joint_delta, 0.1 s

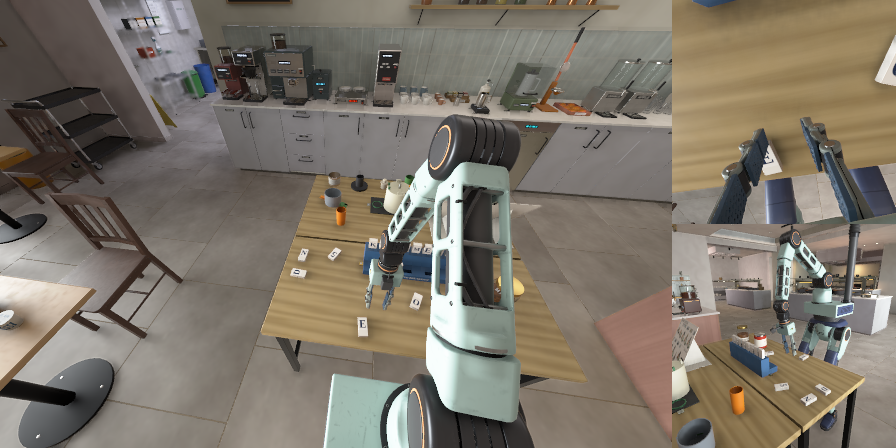R joints 2 50 8 118 -6 24 6, 379 47 57, -20 5 -98, 5 -100 -6, 47. Torso joints 379. Base. Camera 0 145 821, 70 9 -71, 13 -99 0

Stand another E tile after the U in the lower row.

R471525506447506618511500 B500500500
